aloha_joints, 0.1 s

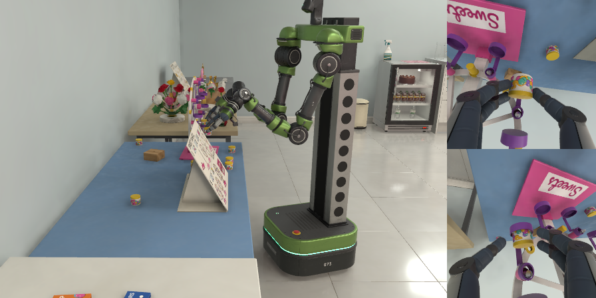R joints -17 6 127 -47 -98 -79, 577 -171 160, 69 8 -72, -4 100 6, 50, tips 0 -34 146, 12 33 146, -12 33 147. L joints -19 14 116 -40 -86 -82, 649 98 174, 70 -24 -67, 29 96 -4, 32, tips 0 24 145, 12 -24 146, -12 -25 146. Torso joints 470. Base. Camera 1198 2136 706, -28 -92 -29, -96 29 0
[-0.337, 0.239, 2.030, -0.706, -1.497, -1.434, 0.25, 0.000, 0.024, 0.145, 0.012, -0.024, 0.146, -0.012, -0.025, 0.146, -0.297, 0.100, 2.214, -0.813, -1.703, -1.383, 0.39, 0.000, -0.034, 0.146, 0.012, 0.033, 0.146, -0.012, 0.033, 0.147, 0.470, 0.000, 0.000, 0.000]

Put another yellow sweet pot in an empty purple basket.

[-0.337, 0.239, 2.030, -0.706, -1.497, -1.434, 0.13, 0.000, 0.016, 0.143, 0.012, -0.018, 0.144, -0.012, -0.018, 0.144, -0.302, 0.032, 2.314, -0.790, -1.762, -1.312, 0.39, 0.000, -0.034, 0.146, 0.012, 0.033, 0.146, -0.012, 0.033, 0.147, 0.470, 0.000, 0.000, 0.000]
